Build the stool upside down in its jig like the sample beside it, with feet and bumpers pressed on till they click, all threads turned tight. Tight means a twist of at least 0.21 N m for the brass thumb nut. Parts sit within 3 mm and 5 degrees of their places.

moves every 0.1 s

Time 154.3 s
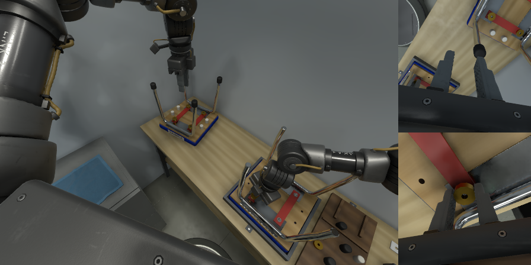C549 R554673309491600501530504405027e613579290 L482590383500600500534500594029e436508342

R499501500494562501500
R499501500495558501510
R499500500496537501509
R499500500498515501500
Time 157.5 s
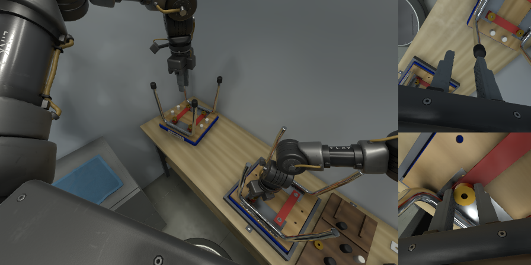C549 R555673309492600501598508519027e610572294 L482590383500600500534500594029e436508341

R500500500495562502500
R500500500494562502500
R500500500494562502500
R499500500495562501500
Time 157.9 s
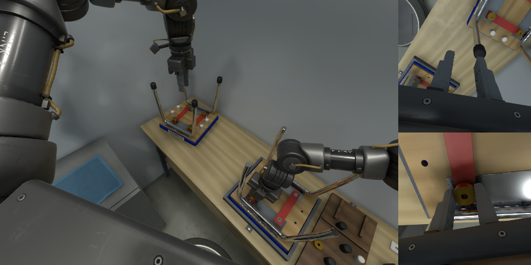C549 R555673309491600501568507427027e612577291 L482590383500600500534500594029e436508341

R499500500495562501500e502510495
R499500500495561501500
R499500500495562501500
R500500500494559501510
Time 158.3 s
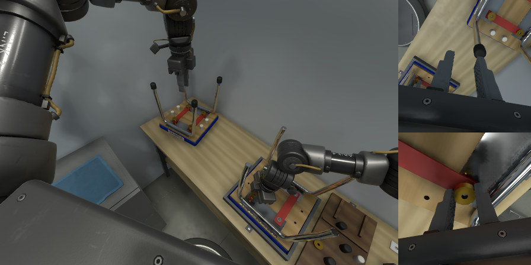C549 R554673309492600502486501401027e613581289 L482590383500600500534500594029e436508342

R500500500496538501509
hold
hold
hold
hold
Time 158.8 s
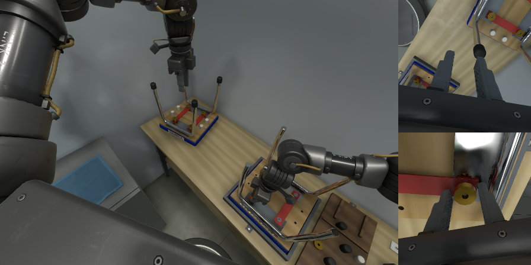C549 R555673309491600502454497411036e614583288 L482590383500600500534500594029e436508341

R499500500502475500500e499493504
R499500500504450500500
R500500500505439499500
R500500500506439499500
